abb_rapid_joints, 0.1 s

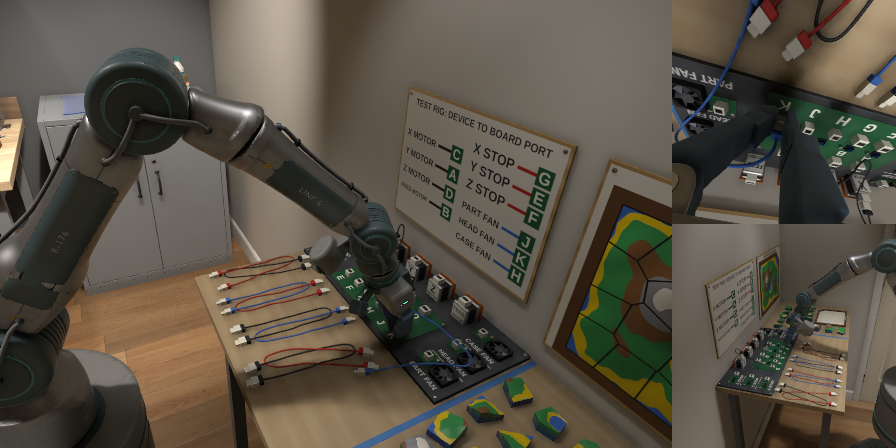R joints -12 28 104 12 29 -21, 626 149 37, 31 17 -94, -40 91 3, 10. Torso joints 70. Base. Camera 431 -500 628, 9 87 -49, 100 -8 5
MoveAbsJ [-11.7,27.7,103.7,11.6,29.4,-20.9], vmax, fine, tool0;
g_MoveTo 9.7;
Set_torso [69.8];
Set_base [0.0,0.0,0.0];

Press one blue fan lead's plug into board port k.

MoveAbsJ [-11.9,29.4,102.4,10.1,30.8,-19.5], vmax, fine, tool0;
g_MoveTo 5.5;
Set_base [0.0,0.2,0.0];
